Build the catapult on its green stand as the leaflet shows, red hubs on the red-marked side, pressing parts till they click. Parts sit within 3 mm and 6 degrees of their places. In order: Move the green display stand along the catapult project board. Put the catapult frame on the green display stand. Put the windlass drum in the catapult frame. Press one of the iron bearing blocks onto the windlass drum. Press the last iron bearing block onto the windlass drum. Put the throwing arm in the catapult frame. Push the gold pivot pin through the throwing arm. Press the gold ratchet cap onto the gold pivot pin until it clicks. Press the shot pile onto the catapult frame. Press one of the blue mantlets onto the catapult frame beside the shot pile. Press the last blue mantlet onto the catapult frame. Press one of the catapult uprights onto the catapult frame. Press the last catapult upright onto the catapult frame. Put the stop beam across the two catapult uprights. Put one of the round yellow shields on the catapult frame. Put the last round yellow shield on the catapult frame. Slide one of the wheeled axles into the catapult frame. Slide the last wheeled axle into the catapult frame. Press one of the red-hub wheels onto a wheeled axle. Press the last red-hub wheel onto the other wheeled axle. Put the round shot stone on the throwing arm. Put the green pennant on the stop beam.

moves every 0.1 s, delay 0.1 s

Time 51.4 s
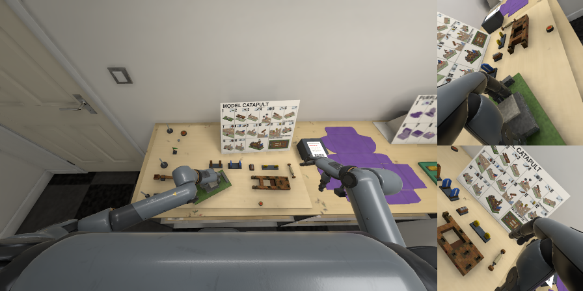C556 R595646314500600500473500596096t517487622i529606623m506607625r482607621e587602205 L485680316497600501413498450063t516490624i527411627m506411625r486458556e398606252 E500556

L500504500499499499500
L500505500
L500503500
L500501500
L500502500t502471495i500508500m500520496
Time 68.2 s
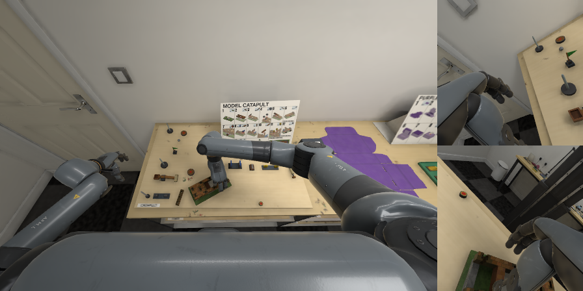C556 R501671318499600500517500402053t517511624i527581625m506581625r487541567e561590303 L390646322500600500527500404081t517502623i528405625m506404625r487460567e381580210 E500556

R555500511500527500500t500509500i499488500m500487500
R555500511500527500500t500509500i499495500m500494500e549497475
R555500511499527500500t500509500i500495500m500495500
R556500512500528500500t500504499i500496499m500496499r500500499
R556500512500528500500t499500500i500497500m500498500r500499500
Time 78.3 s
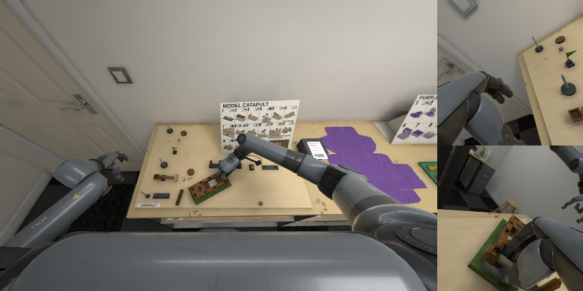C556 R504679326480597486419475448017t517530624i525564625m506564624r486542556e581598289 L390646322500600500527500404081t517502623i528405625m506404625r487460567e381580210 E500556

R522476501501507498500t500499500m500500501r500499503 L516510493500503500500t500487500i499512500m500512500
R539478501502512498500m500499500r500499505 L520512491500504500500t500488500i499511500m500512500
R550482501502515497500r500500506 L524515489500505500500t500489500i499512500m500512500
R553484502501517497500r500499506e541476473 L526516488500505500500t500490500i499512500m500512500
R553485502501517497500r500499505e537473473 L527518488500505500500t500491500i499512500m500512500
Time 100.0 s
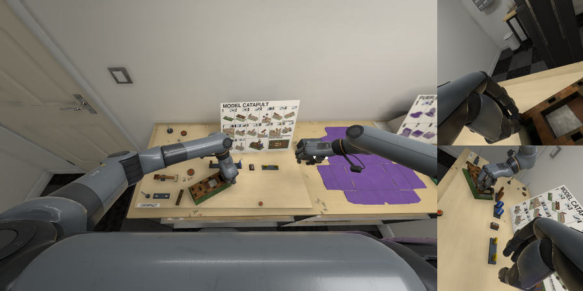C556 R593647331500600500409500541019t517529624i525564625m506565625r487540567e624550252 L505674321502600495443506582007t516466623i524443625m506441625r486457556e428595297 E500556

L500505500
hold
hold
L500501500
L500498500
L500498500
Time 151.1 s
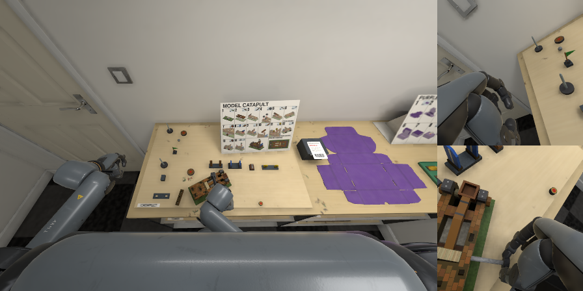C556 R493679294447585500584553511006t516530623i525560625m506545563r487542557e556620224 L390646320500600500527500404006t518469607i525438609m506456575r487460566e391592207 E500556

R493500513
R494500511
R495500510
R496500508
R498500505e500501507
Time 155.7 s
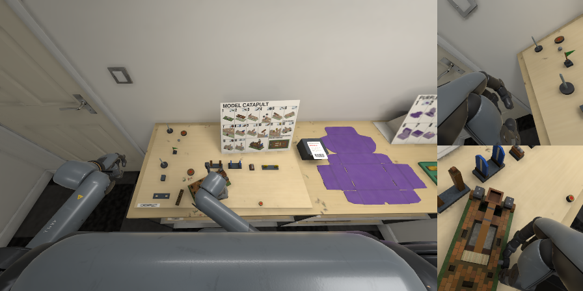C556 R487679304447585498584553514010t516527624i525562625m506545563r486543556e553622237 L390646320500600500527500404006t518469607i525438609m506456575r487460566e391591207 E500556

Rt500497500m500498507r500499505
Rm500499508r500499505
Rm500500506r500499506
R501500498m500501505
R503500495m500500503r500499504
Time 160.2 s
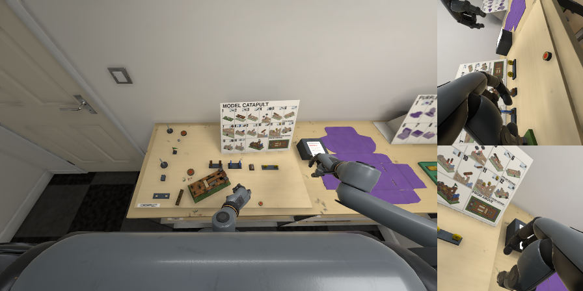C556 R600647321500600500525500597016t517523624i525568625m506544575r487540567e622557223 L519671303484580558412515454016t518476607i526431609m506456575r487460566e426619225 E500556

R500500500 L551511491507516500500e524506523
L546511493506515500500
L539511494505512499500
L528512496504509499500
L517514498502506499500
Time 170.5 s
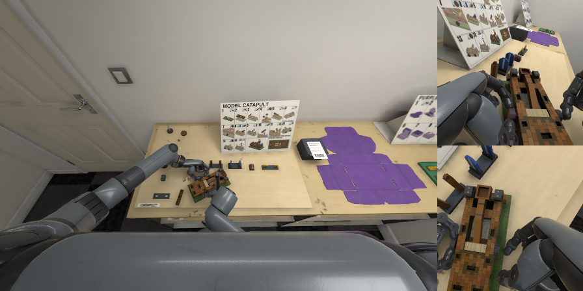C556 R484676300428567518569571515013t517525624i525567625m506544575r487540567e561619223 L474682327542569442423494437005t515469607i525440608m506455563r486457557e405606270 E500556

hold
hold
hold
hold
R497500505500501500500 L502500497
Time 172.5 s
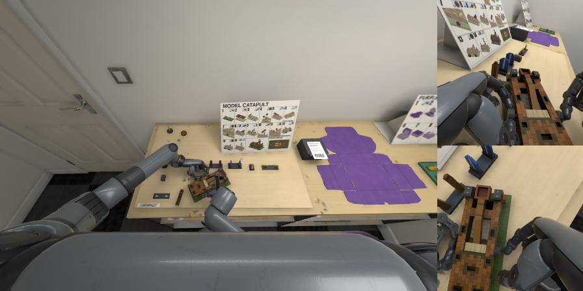C556 R484676300428567518569571514014t517525624i525568625m506544575r487540567e561619223 L474682327542569442423494437006t516470608i525440609m506455563r486457557e405606269 E500556

L499500500500499500500
R499500502 L498500502500495500500
R497500503 L498501503501492500500
L498501501501494500500
R499499501
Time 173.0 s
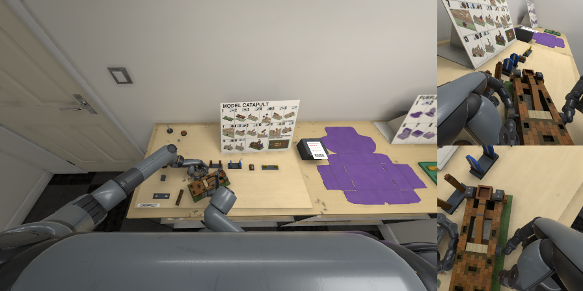C556 R483676301428567518569571514014t517525624i525568625m506544575r487540567e561619224 L474682328546570445427495432006t516470608i525440609m506455563r486457557e404606267 E500556

L500500500
R501500500
hold
hold
hold
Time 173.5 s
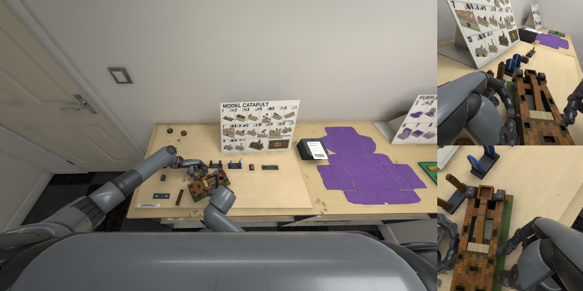C556 R483676301428567518569571514014t517525624i525568625m506544575r487540567e560619224 L474683328547570446428495430006t516470608i525440609m506455563r486457557e403606266 E500556

L500501499
hold
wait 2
R499500501 L500499499500500501500
L499498499
R499500501 L499499498
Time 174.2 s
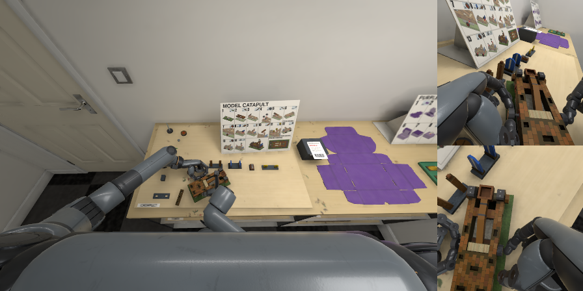C556 R483676301428567518569571514014t517525624i525568625m506544575r487540567e560619224 L474683328547570446428494430006t516470608i525440609m506455563r486457557e403606266 E500556

L500500498
R500500501 L502501499
Ri500499501 L502501499
R500500501
L501500498
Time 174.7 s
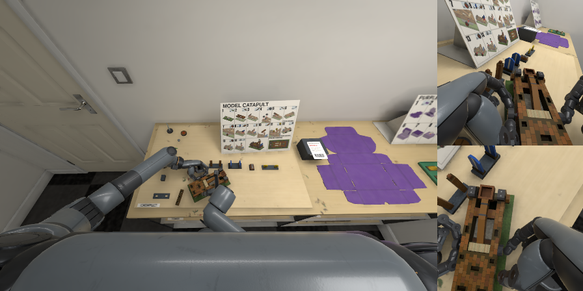C556 R483676302428567518569571514013t517525624i525567625m506544575r487540567e560619224 L474683327547570446428494430006t516470608i525440609m506455563r486457557e403606266 E500556

R499500501 L501500498
Ri500501500 L501500499
Ri500501499 L501500499t501494498
Lt501492497i499508496
Lt502491496i499509495
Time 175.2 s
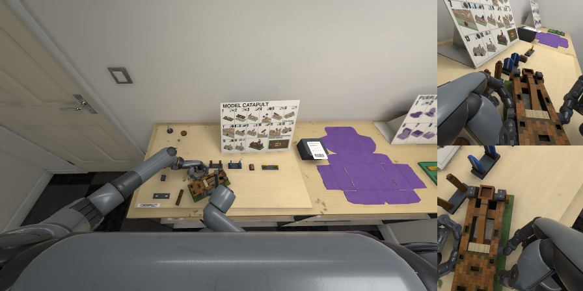C556 R483676302428567518570571514013t517525624i525567625m506544575r487540567e560619224 L474683327546570446428494430006t515470608i525440609m506455563r486457557e403606265 E500556

Lt502492497i499508496
Lt502494498i499506497
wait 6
Ri500499501
hold
R499500501
R499500502 L501500498
R498500503 L502500496
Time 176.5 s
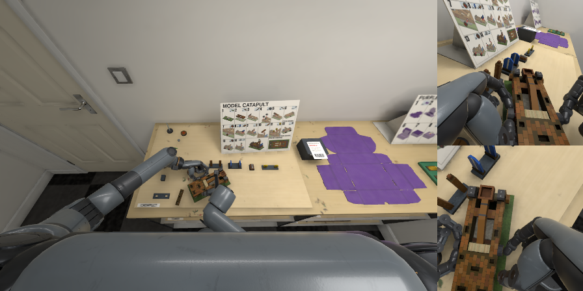C556 R483676302428567518570571514013t517525624i525567625m506544575r487540567e560619224 L474683327546570446428494430005t515470607i525440609m506455563r486457557e403606265 E500556

R497500505 L503501494t503493498i499507497
R496500506i500501500 L504501493t504492497i499508496
R496499506 L504501492t504490497i499510495
Ri500502500 Lt504489496i499511494
R497499503502500501500 L502503495t505488496i499512494
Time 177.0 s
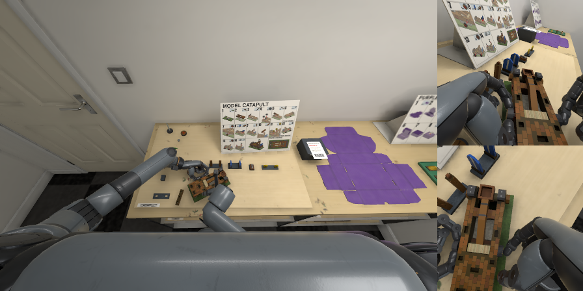C556 R483677302429568517570570513013t517525624i525566625m506544575r487540567e559620225 L474682326547571447429494430005t514469606i525440608m506455563r486457557e402606265 E500556

R499499500i500502500 L501503498t505487496i499513494
R501499497 L500502500
R502499496 L499501502t505487495i499513493
R502500496
Ri500499500 L499500501t504492497i499509496
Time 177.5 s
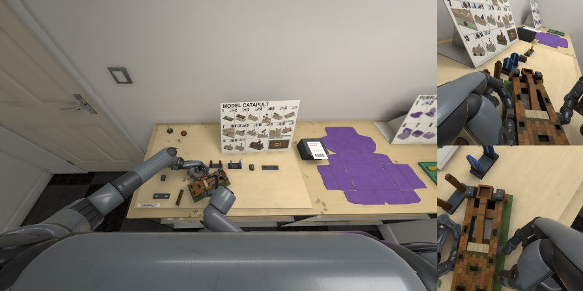C556 R484676301428567519570570514014t517525624i525568625m506544575r487540567e560619223 L474683326547570446428494431005t515469607i525440608m506455563r486457557e403606265 E500556

Lt503495498i499506497
hold
Li500506497
Lt501497499i500503499
Lt499500500i500500501
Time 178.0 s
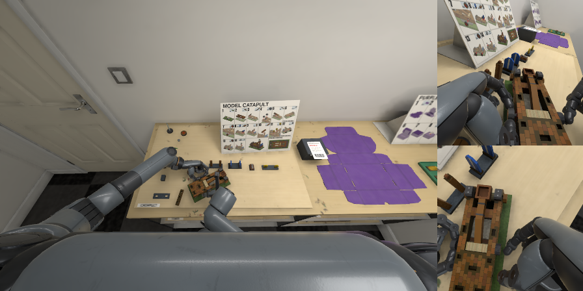C556 R484676300428567519570571514013t517525624i525567625m506544575r487540567e561619223 L474683327547570446428494430006t516470608i525440609m506455563r486457557e403606265 E500556

Lt500501500i500499500
Lt500501500i500498500
Lt500502500i500498499
Lt500504500i500496500
Lt501505500i501494500m500501505r500502504
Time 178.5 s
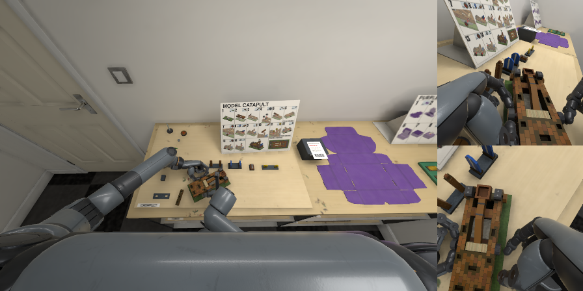C556 R484676300428567519570571514013t517525624i525567625m506544575r487540567e561619223 L474683327547570446428494430009t515472608i525438609m506455563r486457557e403606265 E500556

Lt501502500m500500506r500502506
Lt501500500i500498500m500500506r500502507
Lt502499500m500500506r500501506
L499500502m500500505
L497500506t502500500m500500504
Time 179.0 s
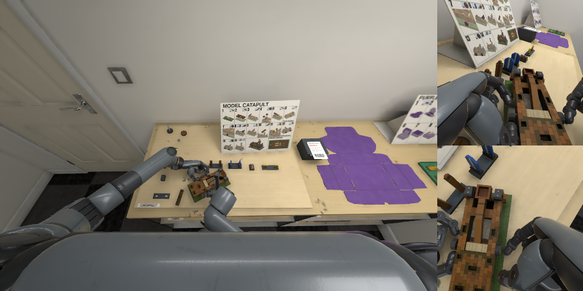C556 R484676300428567519570571514013t517525624i525567625m506544575r487540567e561619223 L474683327547570446428494430014t516475608i526432609m506456570r487460564e403606265 E500556

L492500505500501500500
L486501500500503500500r500500501e496495505
L485501497500504500500t499500500m500500501
L488501496500503500500
L493500496500502500500
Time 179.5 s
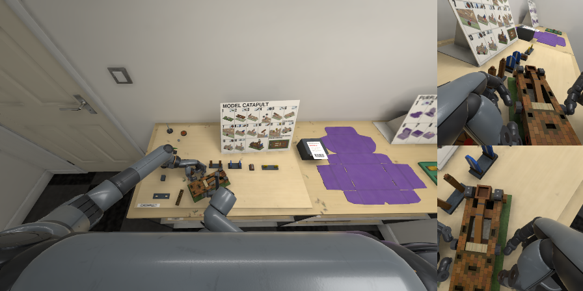C556 R484676300428567519570571514013t517525624i525567625m506544575r487540567e561619223 L469683327545570445426494433014t518475608i526433609m506456574r487460567e402605267 E500556

L497500498
hold
hold
R499500503 L502500499
R498500505500499500500 L503500497
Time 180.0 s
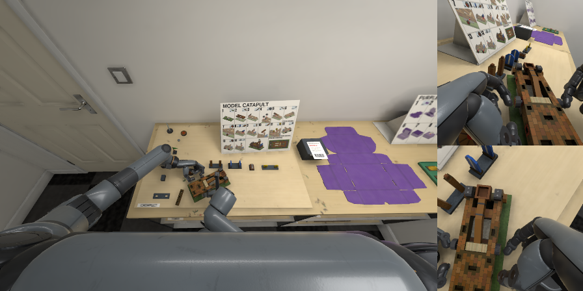C556 R484676300428567519570571514013t517525624i525567625m506544575r487540567e560619223 L467683327544570444425494434014t517475608i526433609m506456575r487460567e402604267 E500556

R499500504 L502500496
R500500502 L501500497
R499500502 L502500496
R498500503 L503500495
R498499504i500501500 L503501495499501499500i500499500
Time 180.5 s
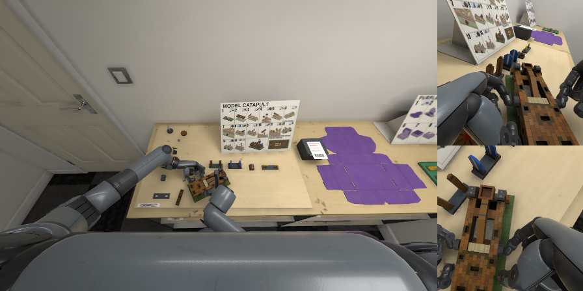C556 R483677302428567518570570514013t517525624i525567625m506544575r487540567e560619224 L468683326544570444425494434014t517475608i526433609m506456575r487460567e401605266 E500556

R497499505 L503501494
Li500499501
Li500499502
R499499502 L502501498
R500499499i500502501 L500502500
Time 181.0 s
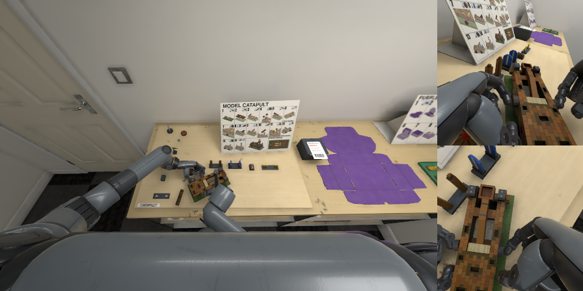C556 R483677302429568517570570514013t517525624i525567624m506544575r487540567e559620225 L468683325544570444425495434014t517475608i526433607m506456575r487460567e401605266 E500556

R501499497e506499498 L499501503i500499502
R502500495 L498500504
R502500496i500499500 L498500504
R501500498 Li500501499
hold
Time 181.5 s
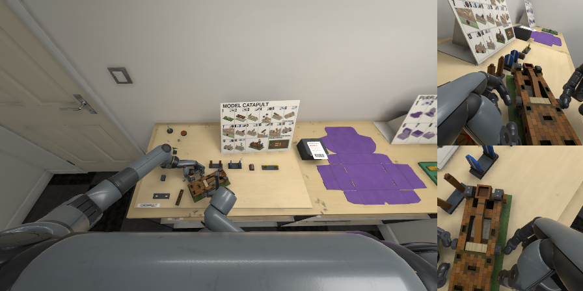C556 R484676300428567518569570514014t517525624i525568625m506544575r487540567e561619223 L467683327544569443424494435015t517475608i526431610m506456575r487460567e402605268 E500556

hold
R500500502 L501500499
R500500504 L503500498
R499500505 L503500497
R498500505 L503499496
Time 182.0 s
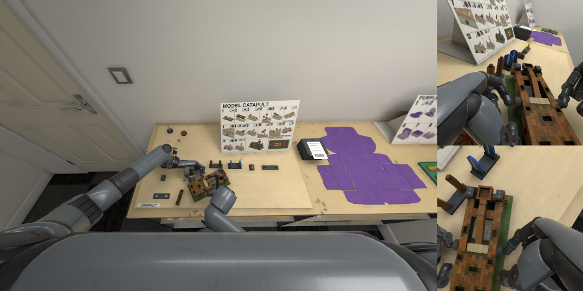C556 R484676301428567518569571515014t517525624i525568625m506544575r487540567e561619224 L468683326544570443424494435014t517475608i526432609m506456575r487460567e402605267 E500556

R497500506 L503500494
R496500507 L504500493500500500500
L504501493
Ri500501500 Li500499502
Li500499503
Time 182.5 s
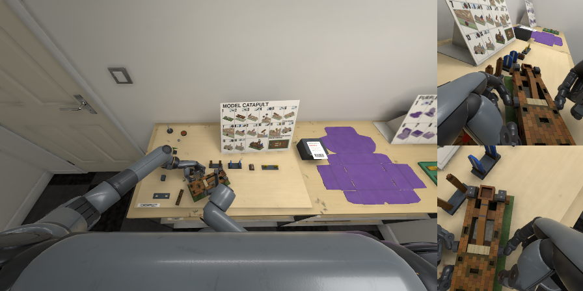C556 R483677302429568517570570513013t517525624i525566625m506544575r487540567e560620225 L468682326544570444425495434014t517475608i526433607m506456575r487460567e401605266 E500556

hold
R497498506 Li500498503
R497498507 L505504493i500498503
R496498508 L506505492i500498504
Ri500502501
R496498507 L505504492i500497504
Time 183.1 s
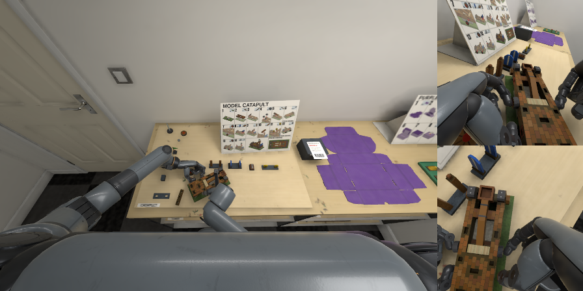C556 R483677303429568517570570513013t517525624i525566624m506544575r487540567e559620226 L468683326545570444425495434014t517475608i526434607m506456575r487460567e401605266 E500556

R498498504 L503503494
R499498501i500503501 L502501497i500496504
R501499498 L500501501i500496504
R503500495 L498500503
L498499503
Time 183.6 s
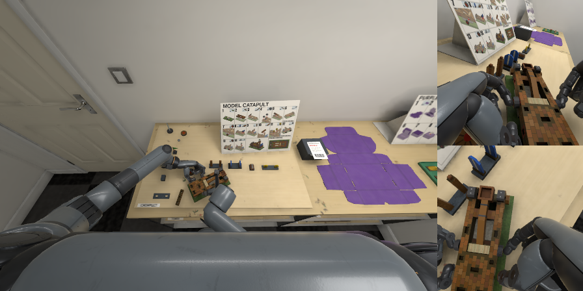C556 R484676302428567518570570514014t517525624i525568625m506544575r487540567e560619224 L468683326544570443425494434015t517475608i526431611m506456575r487460567e402605267 E500556

R501500498i500499500 L499499502i500502498
Li500503497
hold
L502500501
L510499505
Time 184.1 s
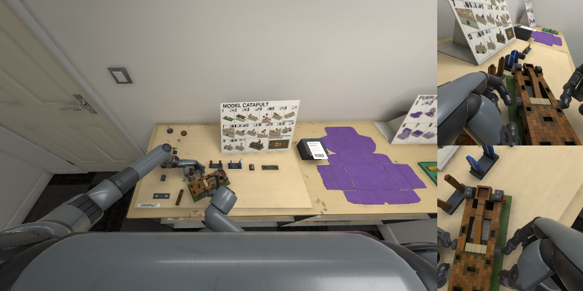C556 R484676301428567518569571515014t517525624i525568625m506544575r487540567e561619223 L467683327544570443424494435014t517475608i526432609m506456575r487460567e402605268 E500556

L517498508
L515498504
L508499497
L503500494
L501500495
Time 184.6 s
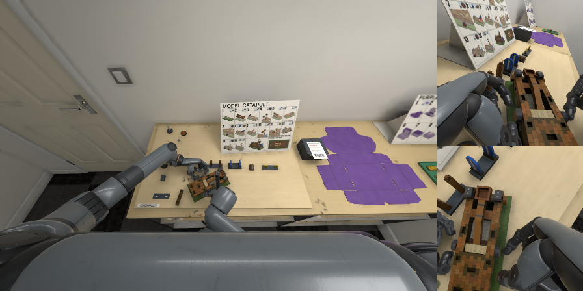C556 R484676301428567518569571514014t517525624i525568625m506544575r487540567e561619223 L473682328544570443424494435014t517475608i526432609m506456575r487460567e405606269 E500556

L501500497
hold
hold
Lt501498500i500503500
Lt500496500i499505500
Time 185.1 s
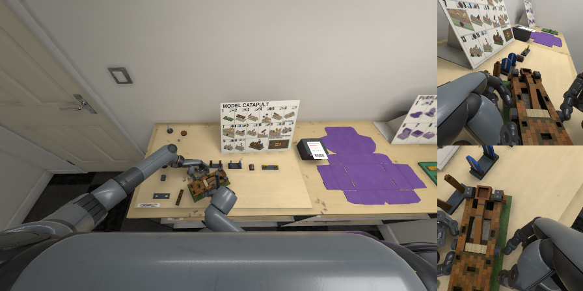C556 R484676301428567518569571515014t517525624i525568625m506544575r487540567e561619223 L474682327544570443424494435014t517475608i526432609m506456575r487460567e404606268 E500556

Li499505500
Lt500497500i500505500
Lt500498500i499505500
Lt500501500i500501500
Lt501500499i500502498m500500499r500500499
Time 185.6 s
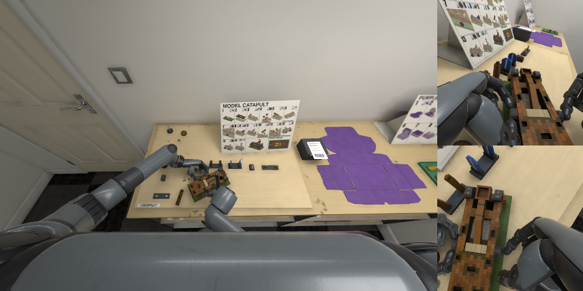C556 R484676301428567518569571515014t517525624i525568625m506544575r487540567e561619223 L474682327544570443424494435007t517471608i525439610m506456575r487460567e404606268 E500556

Lt501497498i500504497m500500497r500500497
Lt501494498i500506497
L499500501m500500497r500500497
L498500503t500494498m500500497r500500497
Lt500496498i500503499m500500497r500500497
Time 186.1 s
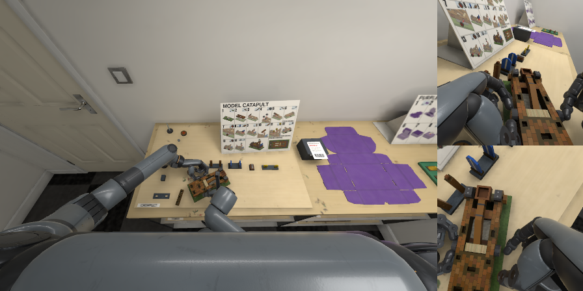C556 R484676301428567518569571515014t517525624i525568625m506544575r487540567e561619223 L474682327544570443424494435007t517471607i525440608m506456572r487460564e404606269 E500556

Lt501497499m500500497r500500497
Li500503499m500500497r500499498
hold
L500500501r500499499
L499500502
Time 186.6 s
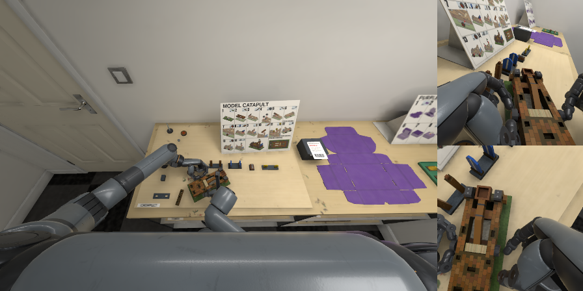C556 R484676301428567518569571515014t517525624i525568625m506544575r487540567e561619223 L473682328544570443424494435006t517471608i525440609m506456567r487459560e405606269 E500556

L498500504m500500499r500499499
L497500506t500496499i500504499
L496500508
L495500509
L496500508
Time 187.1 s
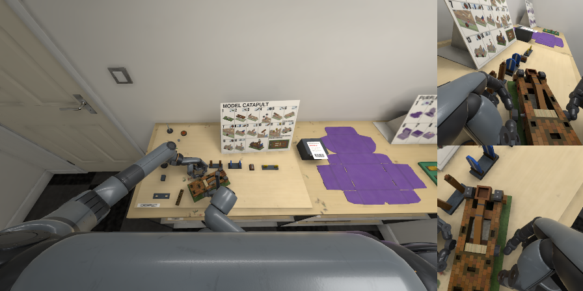C556 R484676301428567518569571515014t517525624i525568625m506544575r487540567e561619223 L472682331544570443425494435006t517471608i525441609m506456566r487458559e406605271 E500556

hold
L499499502
hold
hold
L502500496504496503500
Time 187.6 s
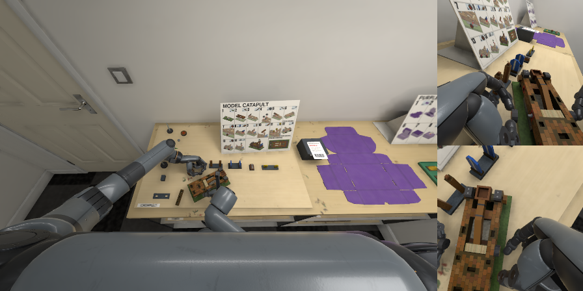C556 R484676301428567518569571515014t517525624i525568625m506544575r487540567e561619223 L471682333544570443424494435006t516471608i525441609m506456566r487458559e407605273 E500556

L505500492507493504500
L506499490505495502500
L504499492502498501500
L502499497
L501500500e497498501
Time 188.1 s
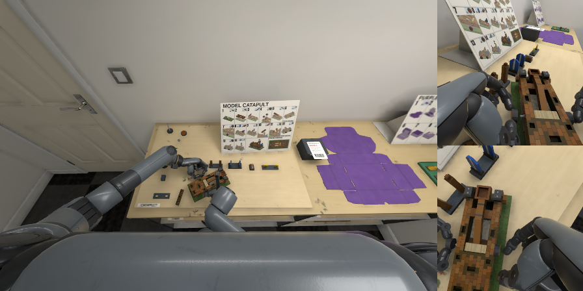C556 R484676301428567518569571515014t517525624i525568625m506544575r487540567e561619224 L473682330544575451429496429006t516471608i525441609m506456566r487458559e402605266 E500556

hold
hold
R498499500 L500499498
R497499501 L500498497
R497499502 L500499498
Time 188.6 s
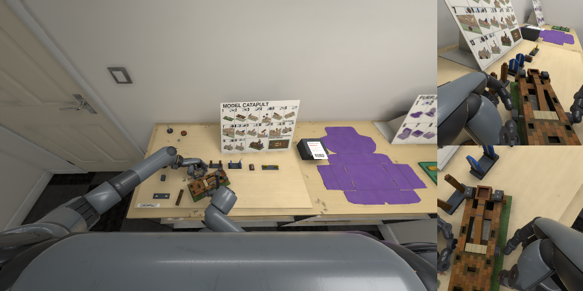C556 R484676301428567518569571515014t517525624i525568625m506544575r487540567e561619223 L473682330544575451429496429006t516471608i525441609m506456566r487458559e401605266 E500556

R499500502 L500500499
L501501499
R500500501 L502502499
L502501498
hold
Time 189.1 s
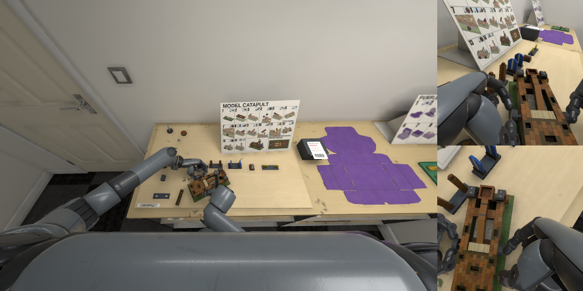C556 R483676302428567518569571515014t517525624i525568625m506544575r487540567e560619224 L473682329544575451429496429006t516471608i525441609m506456566r487458559e401605265 E500556

L500500498
R499500501 L500499499
hold
Ri500499499 L501500500
hold
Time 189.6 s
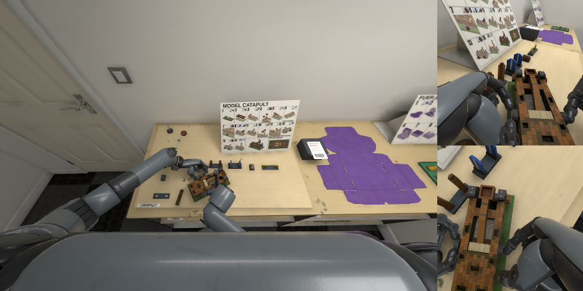C556 R483676302428567518569570514014t517525624i525568625m506544575r487540567e560619224 L473682328544575451429496429006t516471608i525441609m506456566r487458559e400605265 E500556

hold
hold
R499500502 L501500497t502495497i500504498
R498500503i500499500 L502500495t502493497i499506498m500500499r500500499
R497499505 L503500494t503492497i500507497m500499498
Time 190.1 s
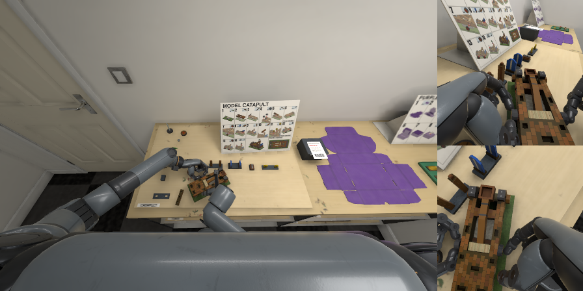C556 R483676302428567518570570514014t517525624i525567625m506544575r487540567e560619224 L474682328544575452429496429006t516471608i525441609m506456566r487458559e400605264 E500556

R497499507 L504501494500500499500t503491497i499508496r500499498
R497499506 L503501495t504490496i499510495
Lt504489495i499511494
Lt505488495i499512493
Lt505486494i499514492m500500499
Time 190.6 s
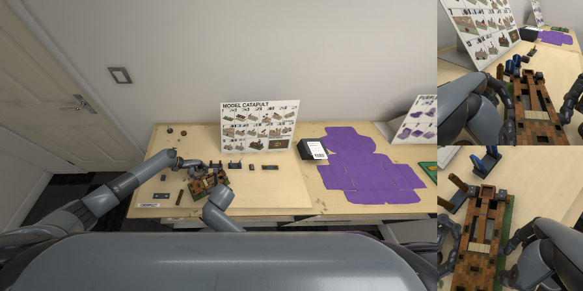C556 R483676303429568517570570513013t517525624i525567625m506544575r487540567e559620225 L474681328545576452430497429006t515470607i525440609m506455564r486457557e400605264 E500556

hold
hold
R500498501i500499501e505499501 L502502496
R501498498e507499498 L501502498t504490496i499511495
R501499498 Lt502496499i500504499
Lt500501500i500499500
